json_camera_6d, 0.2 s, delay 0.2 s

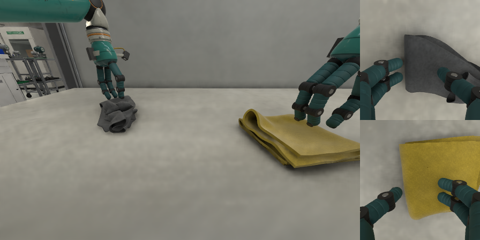R 262 -5 237, -21 90 38, -96 -13 -23, 51, tips 0 -34 146, 12 33 147, -12 33 147. L -211 -85 421, 13 94 33, 77 11 -63, 49, tips 0 34 145, 12 -33 147, -12 -33 147. Base. Head 0 25. Camera 940, 0 -91 -42
{"right": {"position": [0.262, -0.005, 0.237], "rotation": [0.161, 0.417, -0.894, -0.964, -0.128, -0.233], "gripper": 0.051, "thumb": [0.000, -0.034, 0.146], "index": [0.012, 0.033, 0.147], "middle": [-0.012, 0.033, 0.147]}, "left": {"position": [-0.211, -0.085, 0.421], "rotation": [0.625, -0.331, 0.707, 0.770, 0.114, -0.627], "gripper": 0.049, "thumb": [0.000, 0.034, 0.145], "index": [0.012, -0.033, 0.147], "middle": [-0.012, -0.033, 0.147]}, "base": [0.000, 0.000, 0.000], "head": [0.001, 0.436]}

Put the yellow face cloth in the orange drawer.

{"right": {"position": [0.262, 0.006, 0.241], "rotation": [0.161, 0.417, -0.894, -0.964, -0.128, -0.233], "gripper": 0.051, "thumb": [0.000, -0.035, 0.146], "index": [0.012, 0.034, 0.147], "middle": [-0.012, 0.034, 0.147]}, "left": {"position": [-0.212, -0.078, 0.426], "rotation": [0.625, -0.331, 0.707, 0.771, 0.116, -0.627], "gripper": 0.049, "thumb": [0.000, 0.034, 0.145], "index": [0.012, -0.032, 0.147], "middle": [-0.012, -0.032, 0.147]}, "base": [0.000, 0.000, 0.000], "head": [0.001, 0.436]}
